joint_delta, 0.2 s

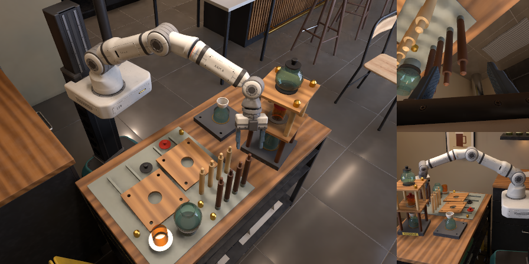R joints -9 56 53 -24 60 -111, 825 47 241, 27 -31 -91, 77 64 1, 75. Torso joints 545. Camera 1094 -644 1082, -40 55 -73, 79 61 2

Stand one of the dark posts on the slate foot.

R507522490498487500462
